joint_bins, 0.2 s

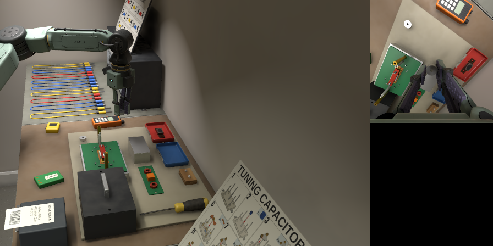R joints -72 109 82 99 -110 -95 29, 692 169 154, 0 1 -100, 85 53 0, 23. Torso joints 618. Base. Camera 473 -1078 750, 31 84 -45, 95 -31 7

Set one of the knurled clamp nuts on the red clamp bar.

124 131 126 140 123 133 41 28 127 128 128 128
